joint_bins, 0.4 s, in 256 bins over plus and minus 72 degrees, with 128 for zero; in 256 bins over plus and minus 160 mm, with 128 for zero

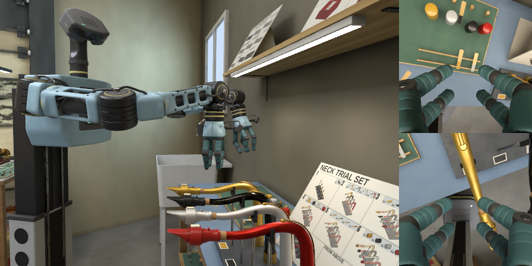R joints 82 13 -71 67 75 -102 141, 557 -56 265, 0 0 -100, 1 -100 0, 30, tips 18 -23 131, 19 23 131, -19 23 131, -19 -22 131. L joints 83 40 -73 67 -99 83 -32, 640 263 276, 24 -13 -96, 51 -82 24, 31, tips 18 23 131, 19 -23 131, -19 -23 131, -19 23 131. Torso joints 825. Base. Camera 705 -974 427, -21 98 -7, 98 21 1

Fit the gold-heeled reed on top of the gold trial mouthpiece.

128 129 128 130 128 128 129 69 128 128 128 128 128 128 128 128 128 128 128 128 128 129 128 130 128 128 129 70 128 128 128 128 128 128 128 128 128 128 128 128 128 188 174 149
